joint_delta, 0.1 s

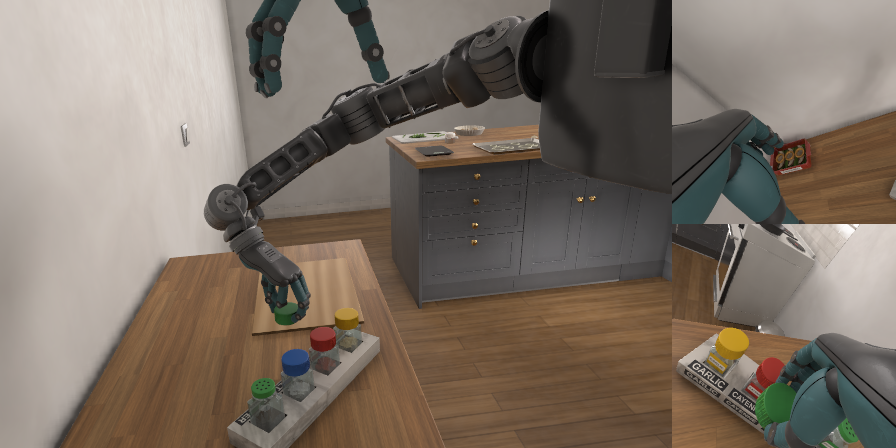R joints 47 65 -68 83 -70 83 66, 422 -385 145, 1 0 -100, -54 84 0, 39, tips 15 21 124, 24 75 125, 6 74 125, -10 43 56. L joints 111 14 -78 102 76 -100 85, 454 -59 573, 0 0 -100, -100 0 0, 96, tips 15 12 123, 21 -106 124, 4 -106 125, -13 -107 122. Torso joints 573. Base. Camera 639 349 591, -39 -85 -35, -90 43 -6

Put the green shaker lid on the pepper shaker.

R562397469446436605412486t503534489i498482496m500484495r500500500 L499501500501500501500500 B500500500
